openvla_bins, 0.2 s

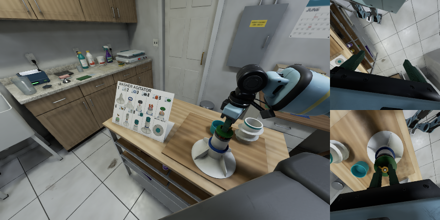R 254 72 454, 0 79 61, -74 41 -54, 18. L -332 101 98, 0 80 60, -96 18 -23, 110. Base. Head -17 37. Camera 564, 0 -80 -60

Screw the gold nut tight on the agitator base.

128 128 128 128 196 182 30 128 128 128 128 128 128 255 128 128 128 128 128
